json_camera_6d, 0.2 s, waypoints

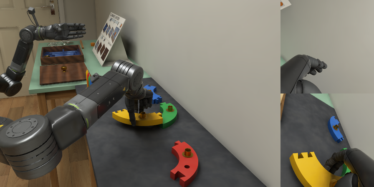R -14 78 901, 5 89 45, 26 -44 86, 45, tips 14 17 124, 24 76 125, 6 77 125, -10 43 56, -22 41 51. L -299 -285 1185, 72 18 -67, -69 29 -66, 96, tips 15 12 123, 21 -106 124, 4 -106 125, -13 -107 122, -28 -104 102. Camera 1255, 0 -93 -38
{"right": {"position": [-0.014, 0.078, 0.901], "rotation": [-0.965, -0.073, 0.252, 0.258, -0.442, 0.859], "gripper": 0.045, "thumb": [0.014, 0.017, 0.124], "index": [0.024, 0.076, 0.125], "middle": [0.006, 0.077, 0.125], "ring": [-0.010, 0.043, 0.056], "little": [-0.022, 0.041, 0.051]}, "left": {"position": [-0.299, -0.285, 1.185], "rotation": [-0.078, -0.941, -0.330, -0.691, 0.290, -0.663], "gripper": 0.096, "thumb": [0.015, 0.012, 0.123], "index": [0.021, -0.106, 0.124], "middle": [0.004, -0.106, 0.125], "ring": [-0.013, -0.107, 0.122], "little": [-0.028, -0.104, 0.102]}}

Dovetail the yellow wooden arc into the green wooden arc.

{"right": {"position": [-0.014, 0.082, 0.903], "rotation": [-0.964, -0.072, 0.255, 0.260, -0.443, 0.858], "gripper": 0.030, "thumb": [0.016, 0.039, 0.120], "index": [0.022, 0.065, 0.123], "middle": [0.005, 0.066, 0.123], "ring": [-0.011, 0.043, 0.056], "little": [-0.022, 0.041, 0.051]}, "left": {"position": [-0.300, -0.285, 1.185], "rotation": [-0.080, -0.940, -0.331, -0.691, 0.291, -0.662], "gripper": 0.096, "thumb": [0.015, 0.012, 0.123], "index": [0.021, -0.106, 0.124], "middle": [0.004, -0.106, 0.125], "ring": [-0.013, -0.107, 0.122], "little": [-0.028, -0.104, 0.102]}}
